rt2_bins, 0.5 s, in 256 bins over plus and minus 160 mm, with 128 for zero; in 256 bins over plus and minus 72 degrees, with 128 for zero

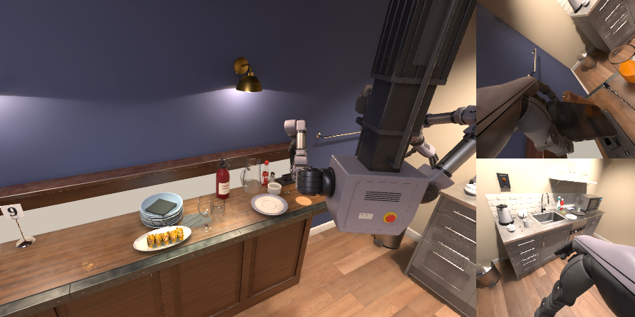R 379 -441 376, 43 -16 -89, -42 -91 -4, 96, tips 15 -12 123, 26 105 124, 5 106 125, -16 106 122, -40 102 103. L 714 147 263, 27 13 -96, -58 81 -5, 51, tips 16 0 124, 24 -86 126, 5 -45 63, -12 -43 55, -28 -41 51. Base. Camera -821 506 864, 91 1 -41, 4 -100 5

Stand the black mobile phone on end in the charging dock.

0 128 128 128 128 128 128 0 128 128 128 128 128 128 128 128 128 128 128 128 128 128 128 159 138 94 130 129 128 160 127 128 128 128 128 128 128 128 128 128 128 128 128 128 128 128 128 128
